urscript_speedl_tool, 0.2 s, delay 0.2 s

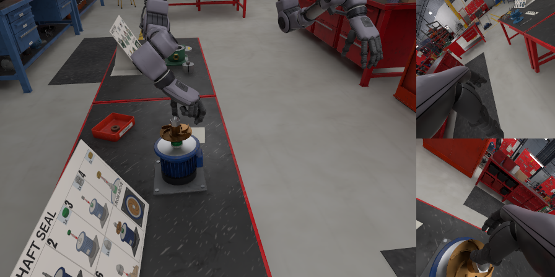R -68 486 829, -1 100 1, 100 1 -7, 48, tips 22 12 125, 23 75 125, 5 75 126, -11 40 66, -27 38 59. L 509 371 1033, 0 100 0, -31 0 95, 96, tips 15 12 123, 26 -105 124, 5 -106 125, -16 -106 122, -40 -102 103. Base. Camera 1520, 0 56 83, 100 1 0

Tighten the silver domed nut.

speedl(in_tool([-0.025, -0.075, 0.002, 0.00, 0.00, 0.00]), a=5) # right
rq_move(158) # right
set_thumb([-0.015, -0.002, 0.002]) # right
set_index([0.000, 0.000, 0.000]) # right
set_middle([0.000, 0.000, 0.000]) # right
set_ring([0.000, 0.000, 0.000]) # right
set_little([0.000, 0.000, 0.000]) # right
speedl(in_tool([0.000, 0.000, 0.000, 0.00, 0.00, 0.00]), a=5) # left
rq_move(0) # left
set_thumb([0.000, 0.000, 0.000]) # left
set_index([0.000, 0.000, 0.000]) # left
set_middle([0.000, 0.000, 0.000]) # left
set_ring([0.000, 0.000, 0.000]) # left
set_little([0.000, 0.000, 0.000]) # left
set_base([0.002, -0.001, 0.00])
